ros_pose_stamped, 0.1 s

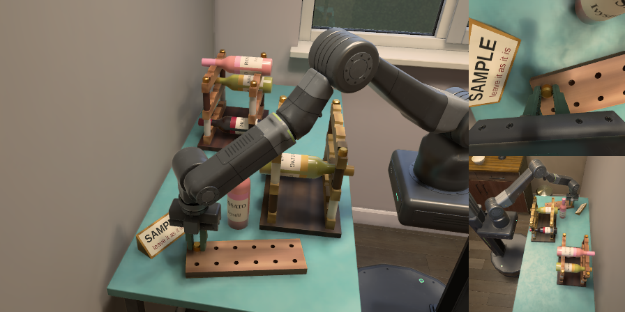R 663 311 35, 0 0 -100, -100 -4 0, 20. Base. Camera 452 985 757, 15 -82 -55, -98 -19 1
pose: {position: {x: 0.6627, y: 0.3109, z: 0.0347}, orientation: {x: 0.720, y: -0.694, z: 0.001, w: 0.002}}
gripper: {position: 0.0196}
base: {forward: 0.0000, left: 0.0000, turn_left: 0.000}

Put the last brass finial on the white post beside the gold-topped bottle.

pose: {position: {x: 0.6624, y: 0.3111, z: 0.0445}, orientation: {x: 0.720, y: -0.694, z: 0.001, w: 0.001}}
gripper: {position: 0.0000}
base: {forward: -0.0001, left: 0.0002, turn_left: 0.000}
